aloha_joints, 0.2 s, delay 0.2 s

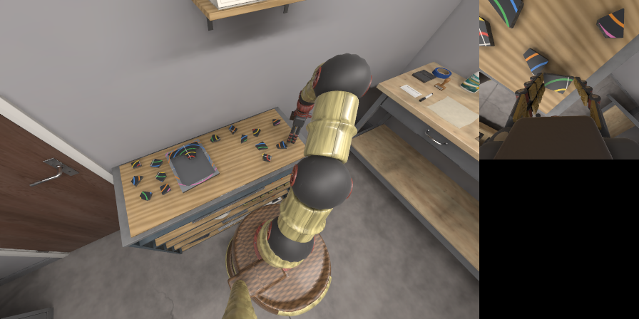R joints 42 22 33 83 0 42 -89, 481 -404 67, 0 0 -100, 72 -69 0, 68. Torso joints 274. Base. Camera 38 154 871, 46 -22 -86, -44 -90 0
[0.733, 0.384, 0.576, 1.446, 0.008, 0.728, -1.545, 0.52, 0.274, 0.000, 0.000, 0.000]

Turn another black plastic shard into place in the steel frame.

[0.546, 0.279, 0.606, 1.554, 0.000, 0.693, -0.983, 0.47, 0.274, 0.000, 0.000, -0.001]
